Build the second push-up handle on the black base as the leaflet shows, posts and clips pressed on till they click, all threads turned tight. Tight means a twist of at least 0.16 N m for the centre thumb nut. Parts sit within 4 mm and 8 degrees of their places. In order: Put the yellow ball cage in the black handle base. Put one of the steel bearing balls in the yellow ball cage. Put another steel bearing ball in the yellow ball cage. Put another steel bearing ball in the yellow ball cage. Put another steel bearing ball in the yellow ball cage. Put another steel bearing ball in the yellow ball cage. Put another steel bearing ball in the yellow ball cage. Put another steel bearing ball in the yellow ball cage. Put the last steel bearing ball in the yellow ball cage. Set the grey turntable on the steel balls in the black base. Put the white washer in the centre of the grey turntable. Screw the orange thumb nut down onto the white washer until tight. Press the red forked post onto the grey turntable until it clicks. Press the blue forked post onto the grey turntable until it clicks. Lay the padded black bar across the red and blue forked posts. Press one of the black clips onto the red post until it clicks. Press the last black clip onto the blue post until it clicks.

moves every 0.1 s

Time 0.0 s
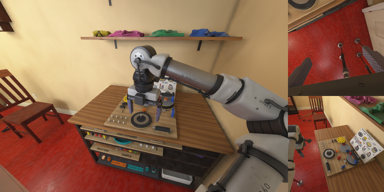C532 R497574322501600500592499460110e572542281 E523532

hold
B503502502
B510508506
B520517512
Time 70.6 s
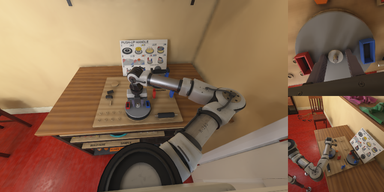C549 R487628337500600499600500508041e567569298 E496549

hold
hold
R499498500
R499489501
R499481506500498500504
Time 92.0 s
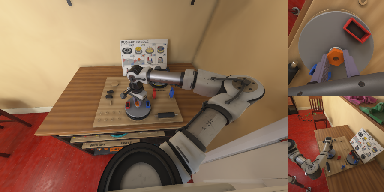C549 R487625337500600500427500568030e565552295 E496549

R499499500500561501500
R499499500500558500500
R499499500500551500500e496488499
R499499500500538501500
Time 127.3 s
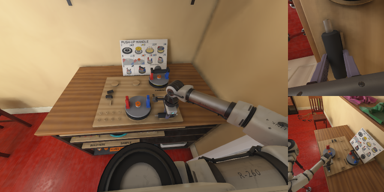C549 R531636324499600500493500600031e583555253 E496549

R499488500
R497475501
R490462503
R481454506e493482509
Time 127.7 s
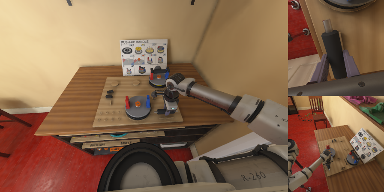C549 R528624325500600500493500600031e581550252 E496549

R476451507e496494515
R474453508e496495519
R467460510e494498530
R460469512500501500500e491499540
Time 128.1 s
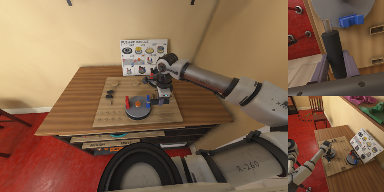C549 R516606328500600500493500600031e579547261 E496549

R453483515e485496547
R450494517
R447500516500501501500
R450502515e475500548
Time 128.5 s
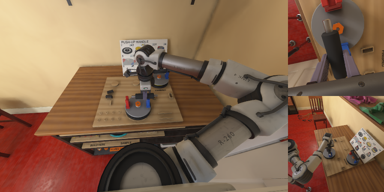C549 R495603335500600500495500600031e571543281 E496549

R463508511e483515540
R479514507500500500500e491517526
R492511503
hold
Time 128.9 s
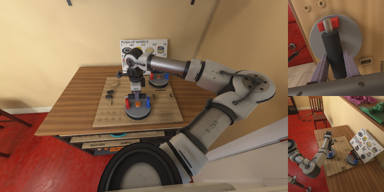C549 R487607338500600500495500600031e565548293 E496549

hold
hold
R501505500
R501511499500500501500
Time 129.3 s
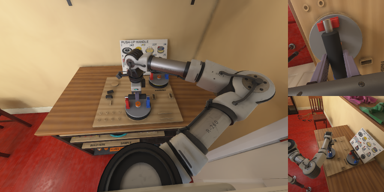C549 R487609338500600500495500600031e566549293 E496549

R501514499
R501513500
R501508500
R500503500
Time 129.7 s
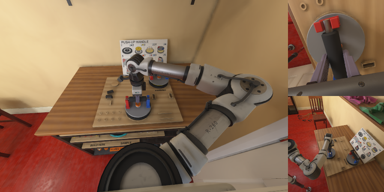C549 R487613337499600500495500600031e567551293 E496549

hold
hold
R500500500500500500513
hold
hold
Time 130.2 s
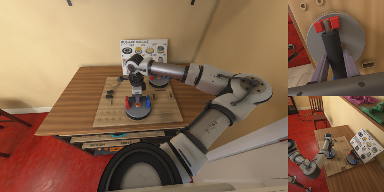C549 R487613337500600500495500600035e566551294 E496549

hold
hold
R500489500
R498477501500499501518
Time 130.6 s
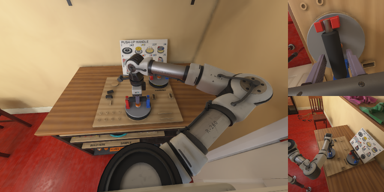C549 R487612337499600500495500600044e566550293 E496549

R483477508500487500500
R463487516500473500500
R450497522500464500500
R447502524500461500500e457513547
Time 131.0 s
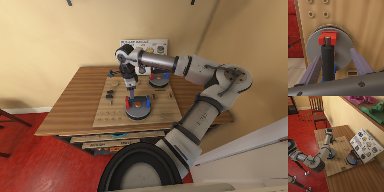C549 R475605343499600499463500593062e556549305 E496549

R448508524500461500500
R449515523501462500500
R452524522501464500500
R454530521501466500500
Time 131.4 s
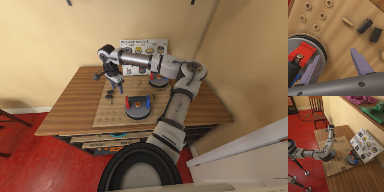C549 R453611353500600499419501559062e537556321 E496549

R456535520501467500500
R458536520501468500500
R464531517501473501500
R472524514501479501500
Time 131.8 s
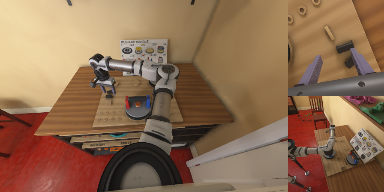C549 R435625361500600499401501517062e520565330 E496549

R484514508501488500500
R494506503
hold
R501500501500500501500
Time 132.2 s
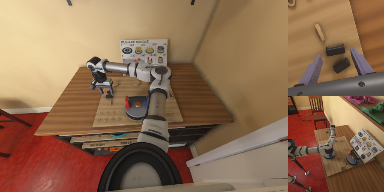C549 R431628363501600500400501506062e515567332 E496549

hold
R500500500
hold
R500507500
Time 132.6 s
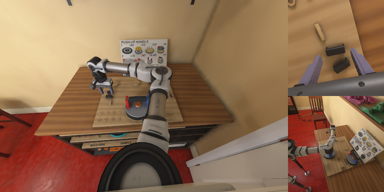C549 R431628363500600499400500506062e516567332 E496549

R501517500
R501523500
R501522500500500500460
R500515500500500500460
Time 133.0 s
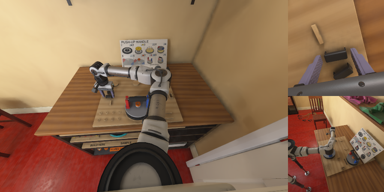C549 R431636363500600499400500506062e516571332 E496549

R500506500501500500460
R500501500501500500460
R500500500500500500490
R500500500500500500490
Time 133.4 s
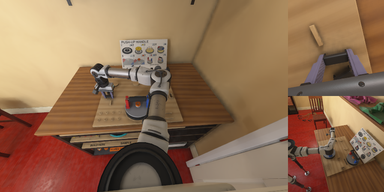C549 R431638363500600500400500506046e516572332 E496549

R500499500500500500490
R502489499
R504476497500501500500
R515467490500514500500
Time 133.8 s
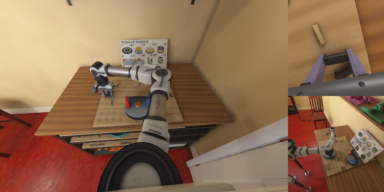C549 R432633363500600500400500507046e517569332 E496549

R527463481499531500500e530481489
R536463476499541500500
R539465474499543500500
R540467473499543500500
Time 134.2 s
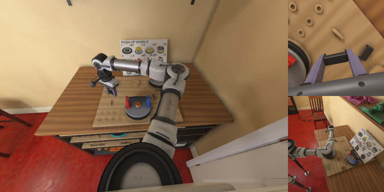C549 R446618354500600500417499556046e532560325 E496549

R541468472499543500500
R542473472499543500500
R543479472499544499500e539479465
R537488476499539499500e533484468
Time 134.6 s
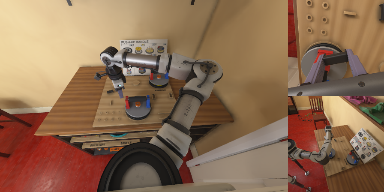C549 R463607342500600500466499594046e549550312 E496549

R528496481499530500500e525490474
R516500489499518500500e514495485
hold
R501500499
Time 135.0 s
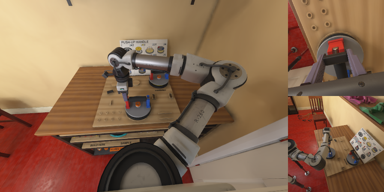C549 R471606337500600500495500600046e556547305 E496549

hold
hold
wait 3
R501502500
R502504500
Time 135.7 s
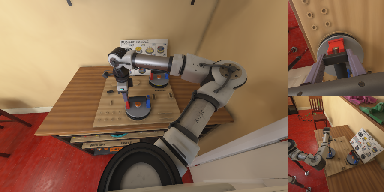C549 R471606336500600500494500600046e556547304 E496549

R501505501
R500505501
R500505500
R500505500
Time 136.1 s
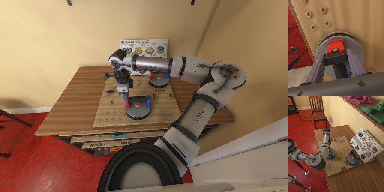C549 R472608336500600500494500600046e556548305 E496549

R500505500
R500506500
R500506500
R500504500
